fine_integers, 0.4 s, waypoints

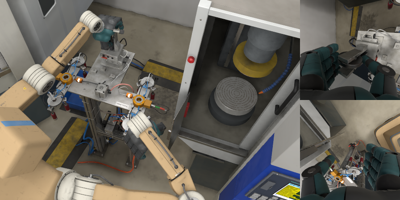R 394 -356 150, 25 -7 -96, -77 59 -25, 99, tips 0 -64 180, 43 61 184, 14 61 184, -14 61 184, -43 61 184. L 854 9 240, 58 -5 -81, -81 -9 -58, 71, tips 0 51 180, 43 -46 183, 14 -46 183, -14 -46 183, -43 -46 183. Camera -138 -498 1350, 52 14 -84, 32 -95 4
39401,-35553,14965,-13215,26206,-2685,9890,0,-6403,18013,4273,6068,18364,1424,6068,18364,-1424,6068,18364,-4273,6068,18364,85382,912,23987,-19594,18209,-6766,7095,0,5078,17973,4273,-4598,18325,1424,-4609,18326,-1424,-4591,18324,-4273,-4591,18324

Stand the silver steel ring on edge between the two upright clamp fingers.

38508,-37941,13699,-15931,25322,-4407,9943,0,-6460,18009,4273,6084,18360,1424,6084,18360,-1424,6084,18360,-4273,6084,18360,85327,1087,23308,-19618,18214,-6728,5609,0,2653,17583,4273,-3523,18175,1424,-3529,18175,-1424,-3520,18174,-4273,-3520,18174
